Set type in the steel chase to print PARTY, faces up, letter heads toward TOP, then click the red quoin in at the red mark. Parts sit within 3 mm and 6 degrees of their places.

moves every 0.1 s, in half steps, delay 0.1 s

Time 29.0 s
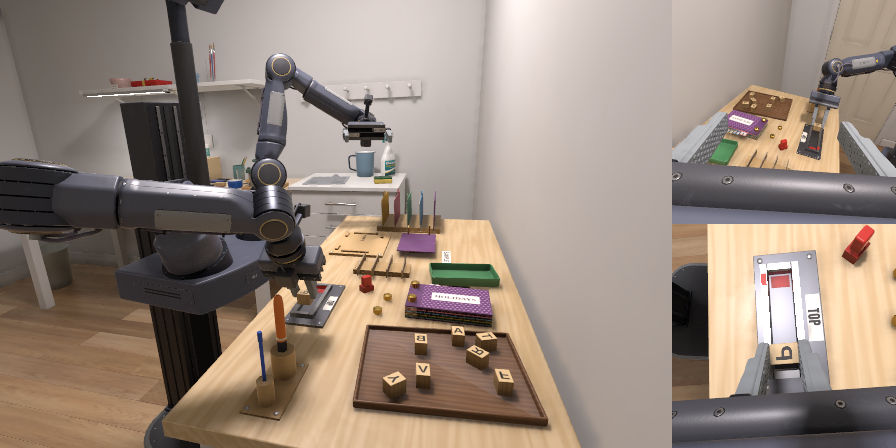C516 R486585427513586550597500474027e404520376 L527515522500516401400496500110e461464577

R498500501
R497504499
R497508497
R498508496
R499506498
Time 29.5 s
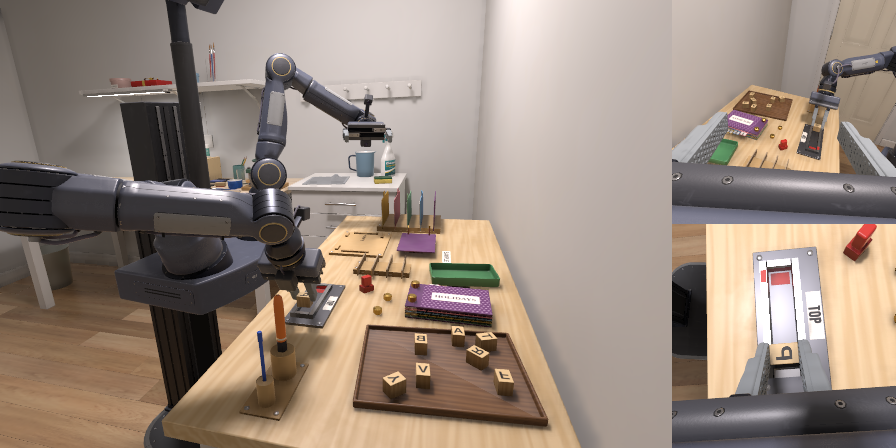C516 R486586426513586550597500474027e404521376 L527515522500516401400496500110e461464577

R498506496
R497508497
R497510499
R497508499
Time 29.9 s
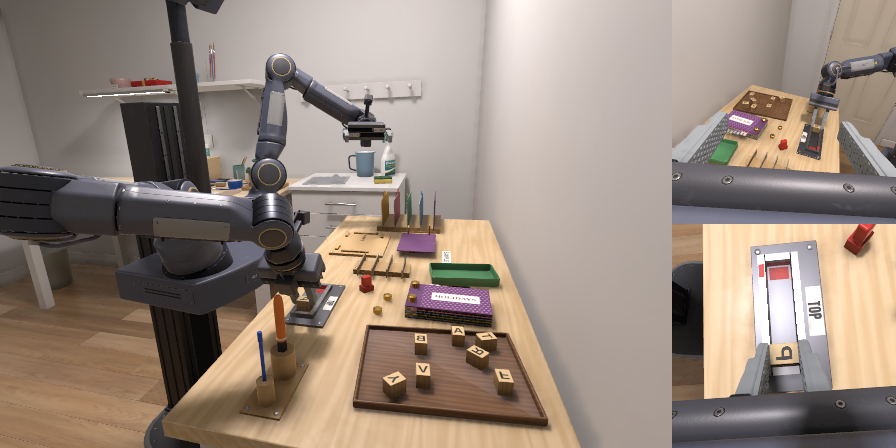C516 R486588425514586550597500474027e404522375 L527515522500516401400496500110e461464577

R498504496
R498502496
R497502499
R497502499
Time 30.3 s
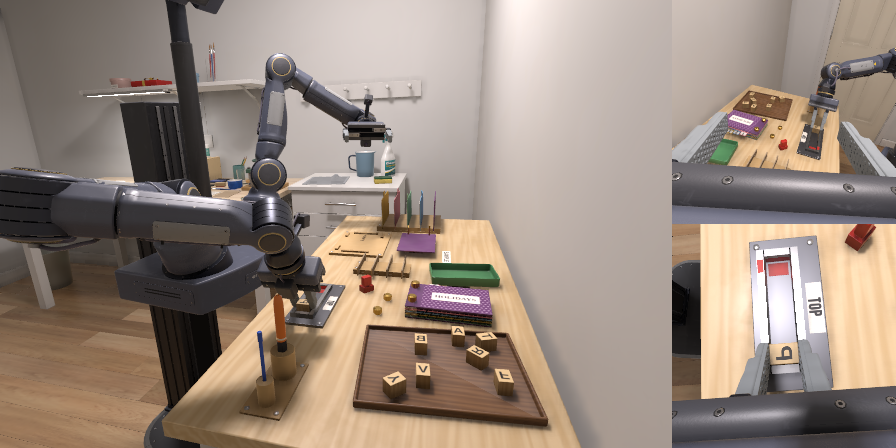C516 R486589425514586550597500474027e404523375 L527515523500516401400496500110e461464577

hold
hold
R497500499498500501511
hold
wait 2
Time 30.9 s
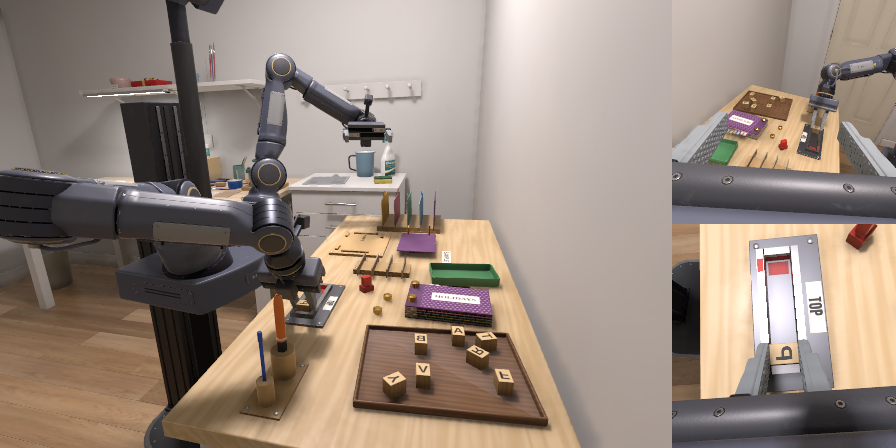C516 R486589425513586550597500474027e404523375 L527515523500516401400496500110e461464577

hold
hold
R499496503
R499484503
R500468500500502500500
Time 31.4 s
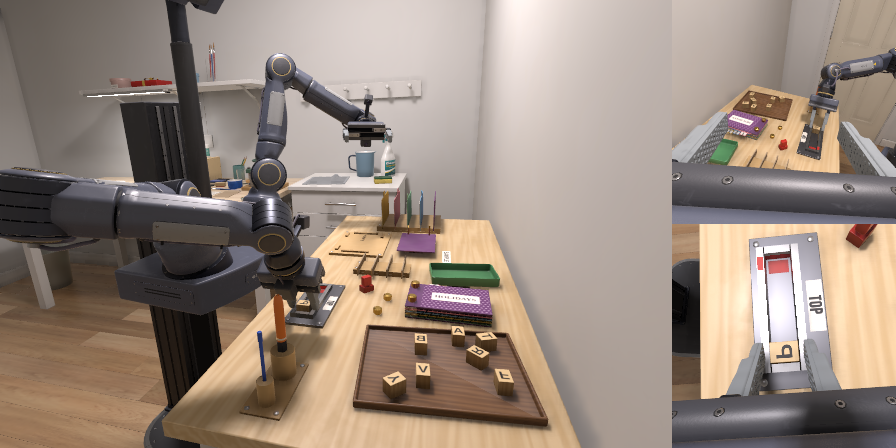C516 R485589425513586549597500474038e404523375 L527515522500516401400496500110e461464577

R515454494500512500500
R533448486500524500500
R558456477500540500500
R576470469500552500500
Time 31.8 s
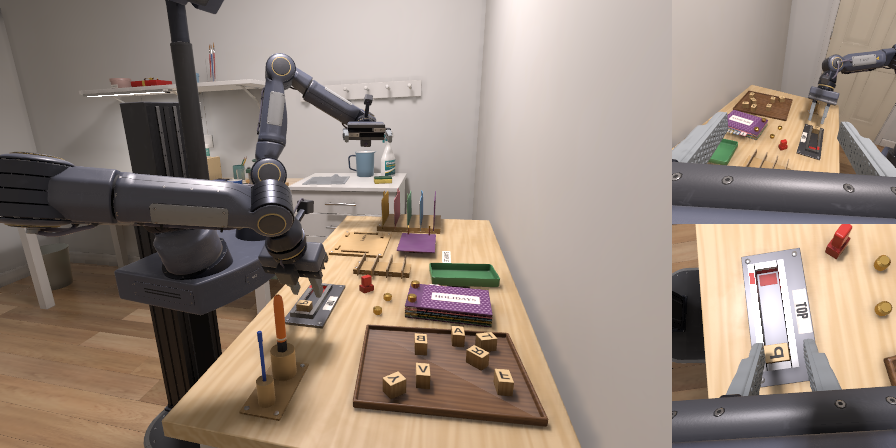C516 R489581423518586548594500465038e404517377 L527515522500516401400496500110e461464577

R587484464500558500500
R586492463499558498500
R588496462499560498500
R588498462499560498500
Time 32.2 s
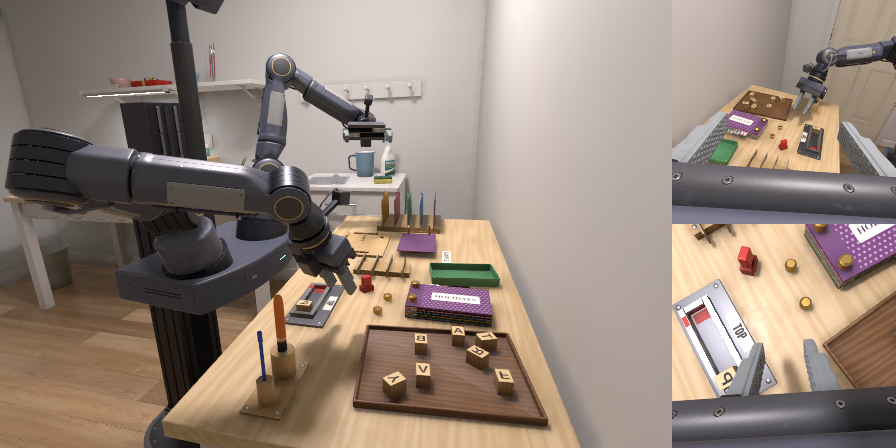C516 R507576415535586537572501430038e411510379 L527515522500516401400496500110e461464577

R592498460499560498500
R588498462499558498500
R590498461499560498500
R588500462499560498500
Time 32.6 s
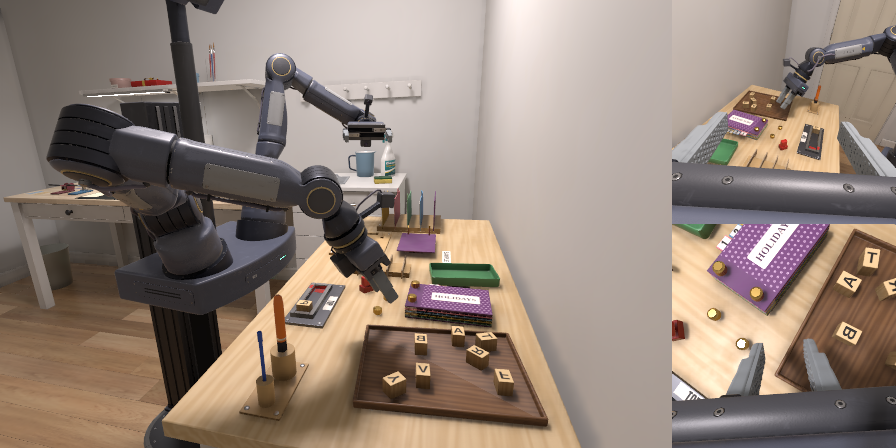C516 R527576407548586518534501406038e425504383 L527515522500516401400496500110e461464577

R584502463498558501500e582490534
R579506466498552501500
R565512469497540499500
R551518478499528498500
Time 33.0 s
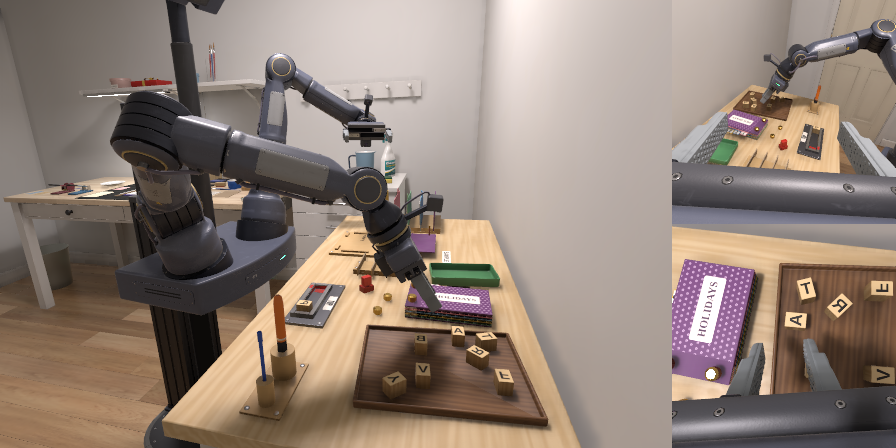C516 R546577399551586497492501400038e442502391 L527515523500516401400496500110e460464577

R531522486500516500500
R511520495
R499512498
hold
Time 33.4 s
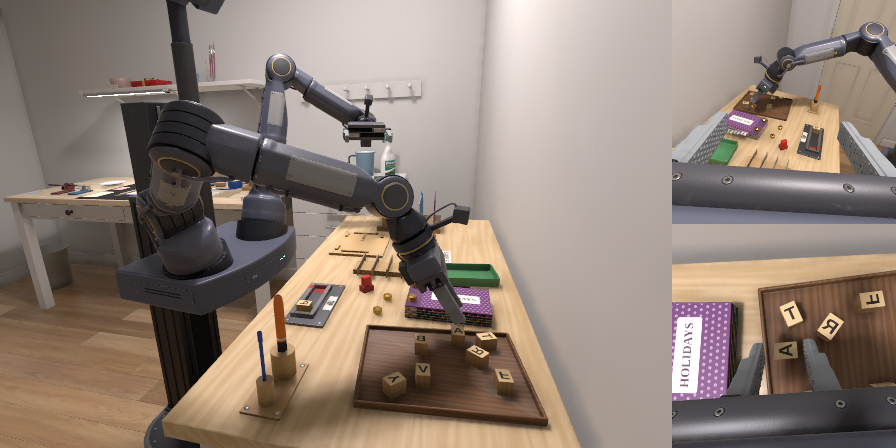C516 R554581395550586490479500402038e450505393 L527515523500516401400496500110e460464577

hold
hold
R498510501
R500520500500502500500
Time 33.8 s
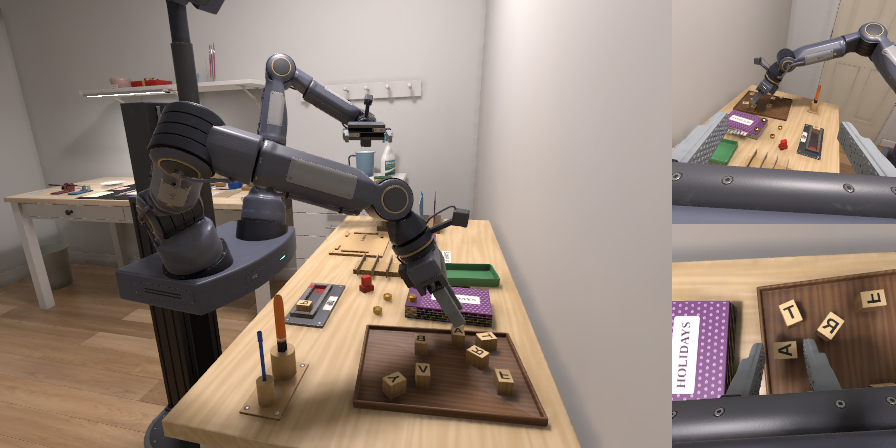C516 R554582395550586490479500402038e451505393 L527515523500516401400496500110e460464577

R500528500
R498528501
R498524501
R498516501
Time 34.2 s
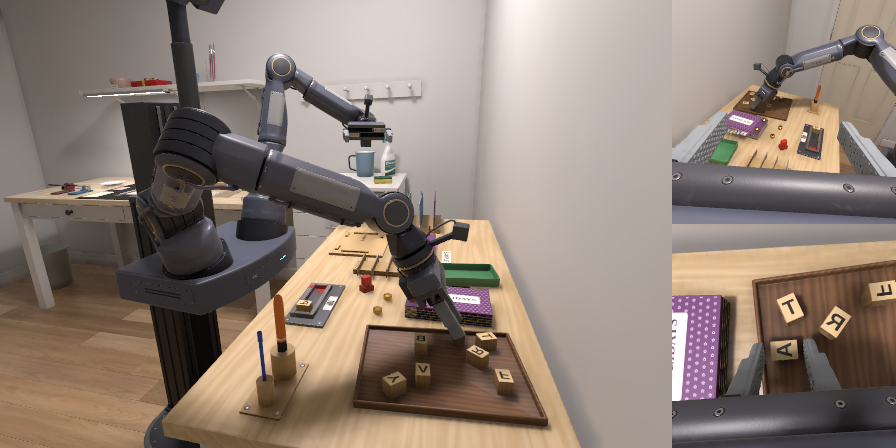C516 R554588395550586489478500402038e452507393 L527515523500516401400496500110e460464577

R497506499
hold
hold
R498498501499500498486
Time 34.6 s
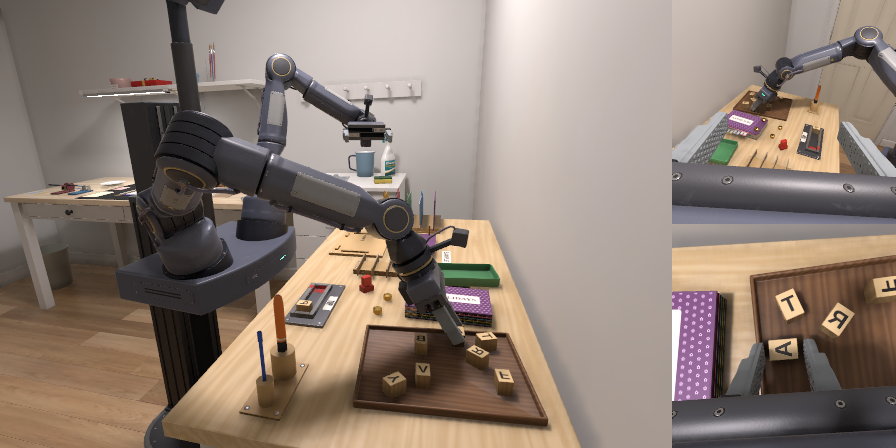C516 R554590395550586489478500402038e453508393 L527515523500516401400496500110e460464577

hold
R498498501500500500500
hold
hold
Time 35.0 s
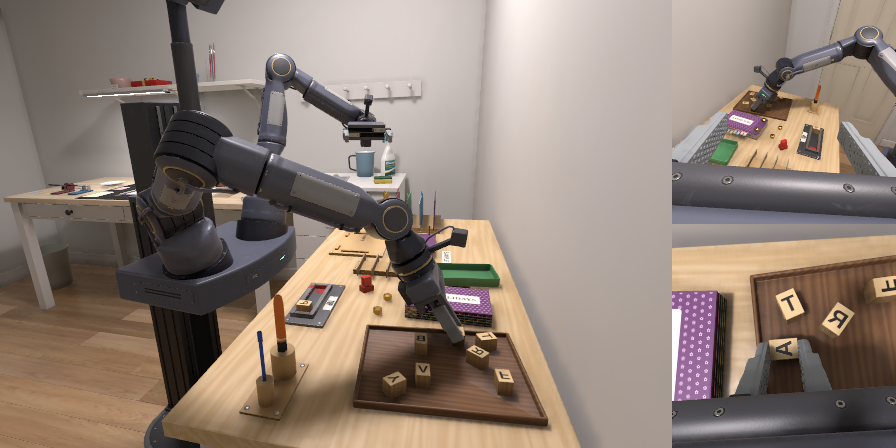C516 R554590395550586489478500402028e453508393 L527515523500516401400496500110e460464577

hold
R500482500500500500496
R496464502500502500500
R484448509500510500500
R469442518500520500500
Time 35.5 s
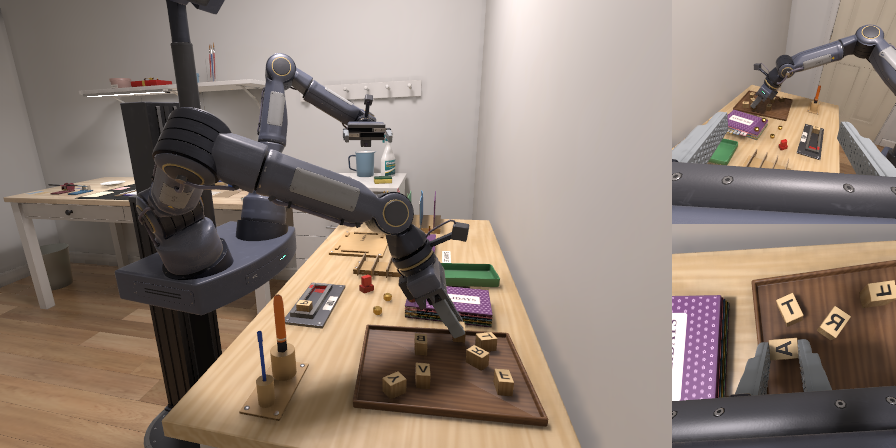C516 R553586395550586489478500402027e452507393 L527515523500516401400496500110e460464577

R447454529500536500500
R427474538500550500500
R418486542500558500500
R416494543501560502500
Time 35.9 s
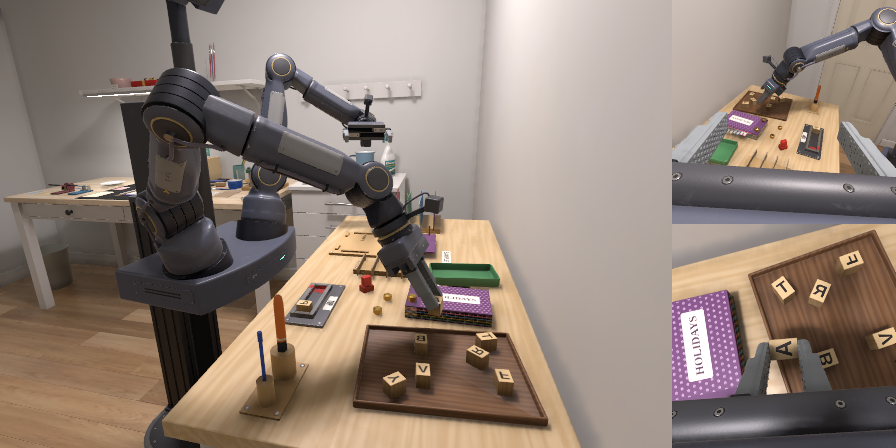C516 R543577401546586476453500411027e447492401 L527515523499516401400496500110e460464577

R414498544501560502500
R414498544499562503500
R415500546498562501500
R415500546500560500500
